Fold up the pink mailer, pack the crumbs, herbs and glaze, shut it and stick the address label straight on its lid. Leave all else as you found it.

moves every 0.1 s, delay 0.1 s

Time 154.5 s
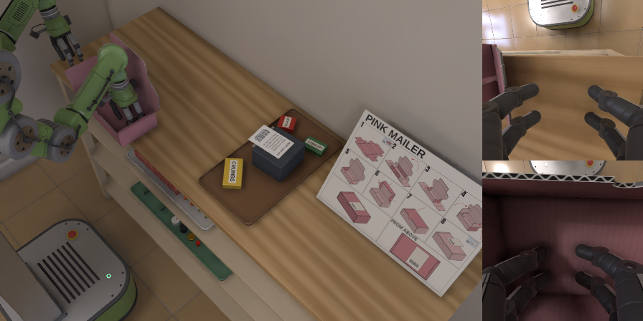C553 R412809526500600501430500572030t518477646i518523646m482523646r482477646e383752455 L357797585523594474438534571054t518535647i518465647m482466647r482536646e315749530

Rr500497501 Lt500491498i500515497m500515497r500485497
Lt500497499i500504499m500504499r500496499
Ri500506502 Lt500501501i500497501m500496501r500503501
hold
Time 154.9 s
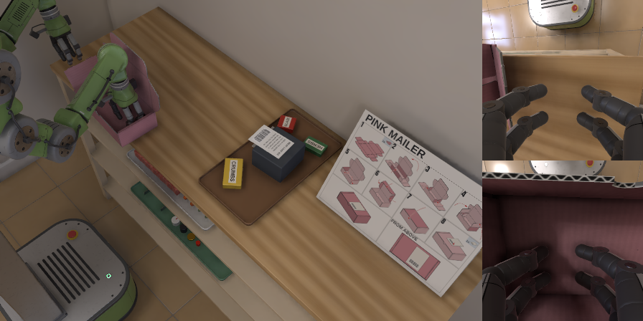C553 R412809526500600501430500572030t518477646i518523646m482523646r482477646e383752455 L357797585523594474438534571037t518528645i518475645m482476645r482525645e315749530

Lt500502501m500495501
Li500498500r500502500
hold
Rt500501501
Ri500506503
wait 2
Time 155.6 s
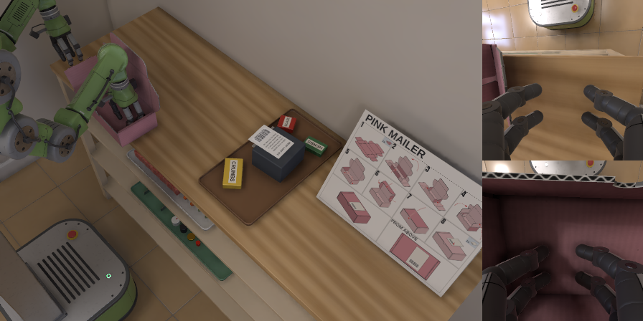C553 R412809526500600501430500572030t518477647i518523647m482523646r482477647e383752455 L357797585523594474438534571048t518532647i518468647m482468647r482532647e315749530

Rr500497501 L499500499
hold
R498509495i500506502 L500499499
hold
L501500499505500505500
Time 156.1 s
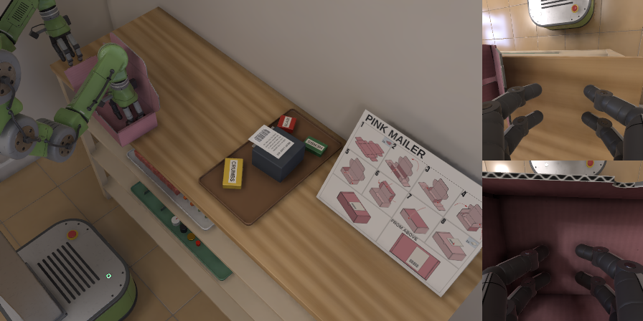C553 R412809526500600500430500572030t518477647i518523647m482523646r482477647e383752455 L357797585523594474438534571048t518532647i518468647m482468647r482532647e315749530

Rt500500499 L502501498515501513500
L504497496520501516500
L506492493516500513500
Ri500507502 L509489490508500507500
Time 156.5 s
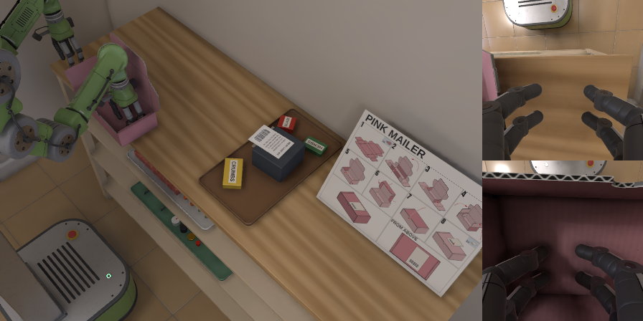C553 R412809526500600500430500572029t518477646i518522646m482523646r482476647e383752455 L357797585508599491436512576048t518532647i518468647m482468647r482532647e316750524

L512486485501500501500
L516484480494500495500
L521486474488500491500
L525491468486500489500i500496501m500497500
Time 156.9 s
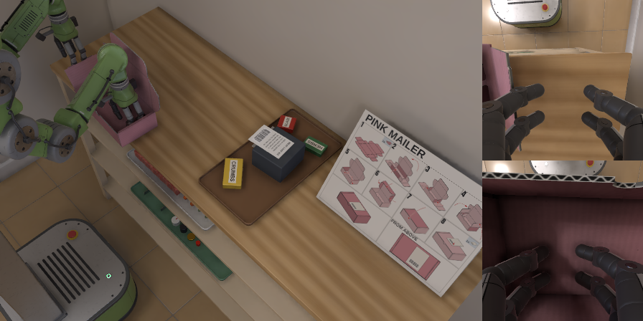C553 R412809526500600501430500572029t518477646i518523646m482523646r482477646e383752455 L362791579505600495435507576044t518532647i518471646m482471646r482532647e317749521

Rt500500501 L528496465486500488500i500496501m500496500
L526496469488500490500i500497500
Ri500507503r500498502 L520496475493500494500i500499500
L516496480497500498500
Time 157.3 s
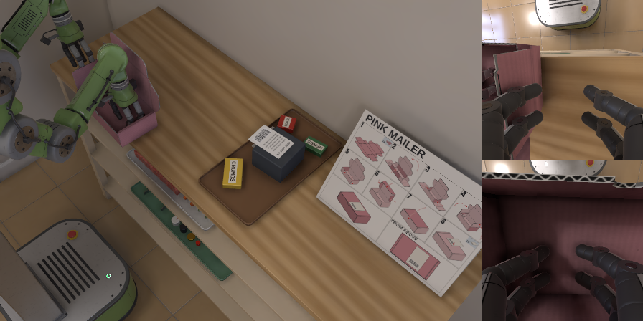C553 R412809526501600501430500572029t518478646i518523646m482523646r482477646e383752455 L374788565520595476438531572048t518532647i518468647m482468646r482532647e317750521

Rt500499500 L515495481i500501500
Rt500498500 L512496485
hold
Rt500499500 L501499498
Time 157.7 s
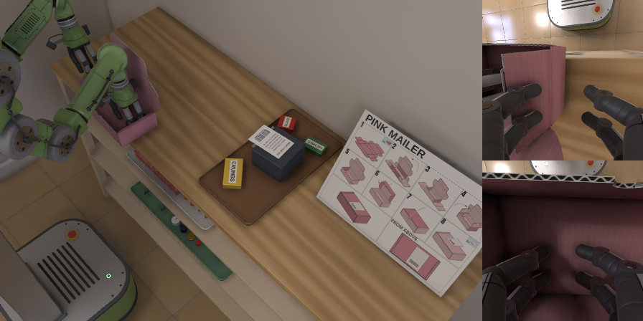C553 R412809526501600501430500572030t518477647i518523647m482523646r482477647e383752455 L380786558522594474439534571048t518532647i518468647m482468646r482532647e318751519

hold
Rt500501500r500497501
L502501497m500498501
L506503492
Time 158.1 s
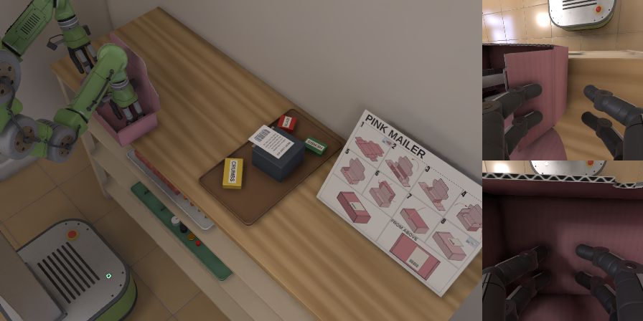C553 R412809526501600501430500572030t518477647i518523647m482523646r482477647e383752455 L381786557522594474439534571048t518532647i518468647m482468646r482532647e318751519

L508505489m500499501
L507506489
Rr500498501 L506507491i500499500
L506508492
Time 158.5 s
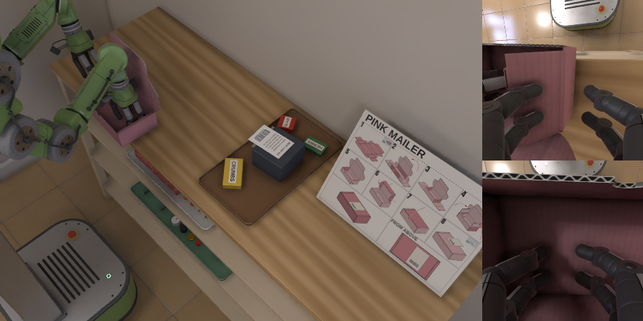C553 R412809526500600501430500572030t518477647i518523647m482523646r482477647e383752455 L383788554522594474439534571047t518532647i518469647m482469647r482532647e318752518

L505508493
L504508494m500496500
Ri500508502 L504509494
L504510494
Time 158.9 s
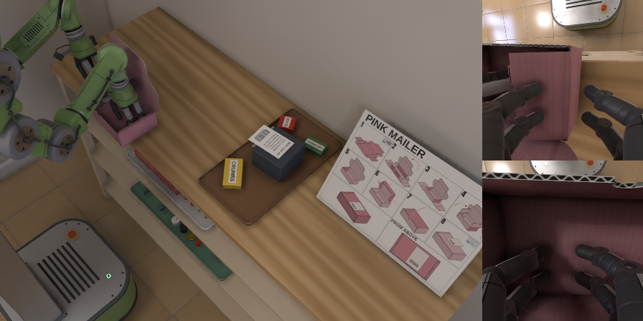C553 R412809526500600501430500572030t518477647i518523647m482523646r482477647e383752455 L386792551522594474439534571047t518532647i518468647m482469646r482532647e318753517

L503510496m500496501
Ri500507503 L502509497
Rt500499500 L503509496505500503500i500498500m500501500
L504508494512500510500m500503499
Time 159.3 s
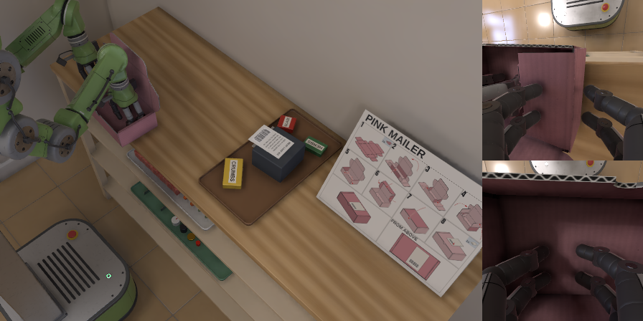C553 R412809526500600501430500572030t518477646i518523646m482523646r482477647e383752455 L387796550522594474438533571047t518532647i518469646m482465647r482532647e317754516

L504508494516500514500t500496500i500503500m500506499r500496500
L503508497516500512500i500504500m500505500
L500510499512500509500t500494500i500505500m500505500r500495500
L498512501507500506500t500495500i500499500m500498500r500495500
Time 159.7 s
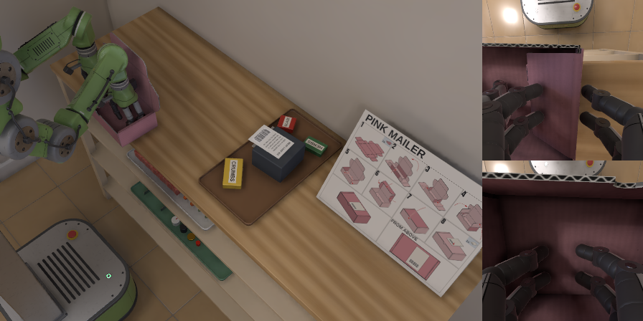C553 R412809526500600501430499572030t518477646i518523647m482523646r482477647e383752455 L388799548504600495435506576042t518528647i518470646m482470646r482529647e320754514

L498510502503500503500t500498500i500502500m500502500r500498500
Lt500495498i500508498m500509498r500492498
L499502500
Lt500495498i500510498m500510498r500492498
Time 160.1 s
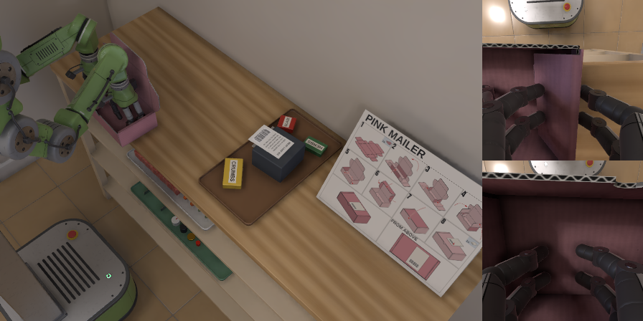C553 R412809526500600501430499572030t518477646i518523647m482523646r482477647e383752455 L388803549500600499435501576034t518523646i518473646m482473646r482523646e321754514

Lt500496499
Lt500495499i500507499m500507499r500493498
Rr500497501 Lt500494499i500506499m500507499r500492498
Li500507499m500507499r500491498
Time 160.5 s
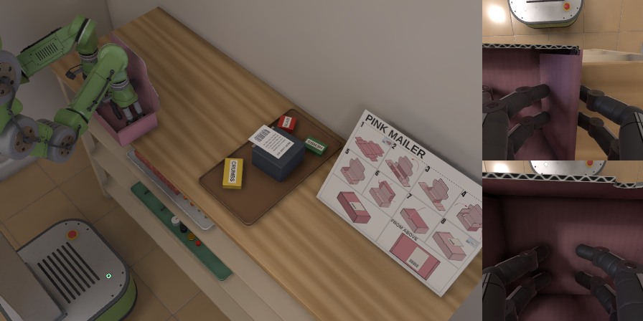C553 R412809526500600501430499572030t518477646i518523647m482523646r482477647e383752455 L387803549500600500435500576027t518521645i518478645m482478645r482521645e321754514

Lt500494498m500507498
Lt500498499i500502500m500503499r500496499
Rr500498501 Lt500499500i500499500m500499500r500499499
Lr500498499
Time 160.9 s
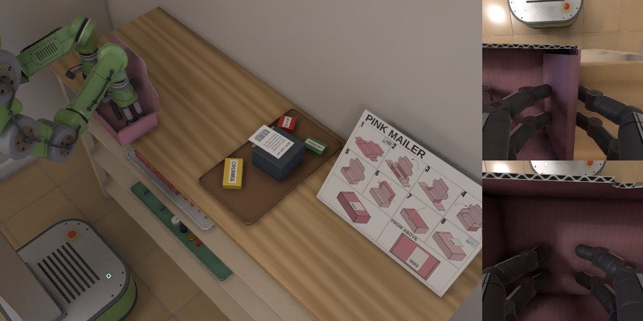C553 R412809526500600501430500572030t518477646i518523647m482523646r482477647e383752455 L387803549500600500435500576023t518520645i518480645m482480645r482520645e321754514

Ri500508502 L500500500499500499500t500492497i500509497m500509497r500487496
L499501501497500498500t500489496i500513496m500513496r500483494
L497501503495500496500t500486495i500517495m500517495r500480493
L497500503494500494500t500486496i500514495m500515495r500481493
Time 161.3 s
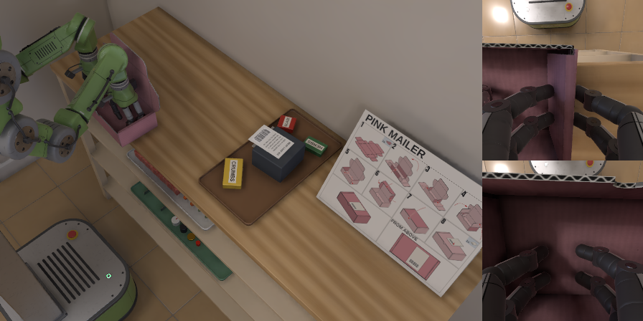C553 R412809526500600501430500572030t518477646i518523646m482523646r482477646e383752455 L387803550502600497435504576017t518516644i518484644m482484644r482516644e320754514

L496500504494500494500t500487496i500515495m500515495r500482493
L496500504493500494500t500488495i500517493m500517493r500482492
Rt500500501i500508503 L497500503i500520491m500521491
Lt500489495i500523489m500523489r500483492
